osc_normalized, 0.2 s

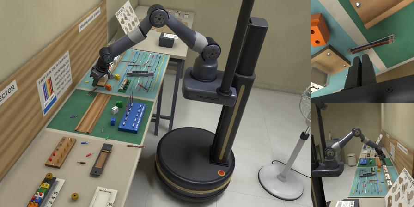R 680 188 39, 37 -7 -93, 27 96 4, 4. Base. Camera 165 1489 922, 9 -80 -59, -98 -17 8

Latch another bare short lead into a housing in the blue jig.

[0.006, 0.004, 0.052, 0.108, 0.074, -0.527, 0.63, 0.000, 0.000, 0.000]
